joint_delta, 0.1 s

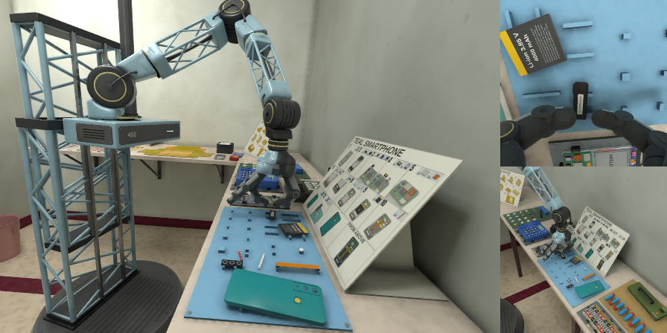R joints -36 53 -48 115 62 43 123, 641 -12 40, -2 0 -100, -100 -9 2, 18, tips 0 -21 157, 30 124 158, 0 20 160, -30 124 157. Torso joints 532. Camera 740 -684 314, -25 94 -22, 96 27 6

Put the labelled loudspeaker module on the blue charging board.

R506505505495506497497501t500500500i500501499m500500500r500500500
